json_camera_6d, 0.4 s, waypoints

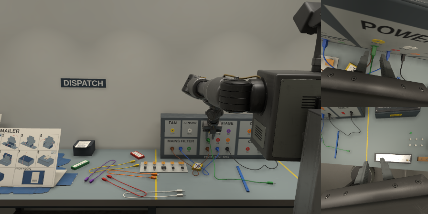R 927 31 1183, -19 80 57, 96 2 29, 30. L 309 190 1553, -1 75 66, 100 2 0, 30. Base. Camera 683, 2 -98 -22
{"right": {"position": [0.927, 0.031, 1.183], "rotation": [-0.222, -0.604, 0.766, 0.956, 0.017, 0.291], "gripper": 0.030}, "left": {"position": [0.309, 0.190, 1.553], "rotation": [0.009, -0.661, 0.751, 1.000, 0.017, 0.003], "gripper": 0.030}, "base": [0.000, 0.000, 0.000]}

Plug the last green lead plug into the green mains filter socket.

{"right": {"position": [0.926, 0.030, 1.181], "rotation": [-0.223, -0.605, 0.765, 0.957, 0.016, 0.291], "gripper": 0.030}, "left": {"position": [0.321, 0.151, 1.488], "rotation": [0.247, -0.602, 0.760, 0.965, 0.085, -0.247], "gripper": 0.030}, "base": [-0.001, 0.000, 0.001]}
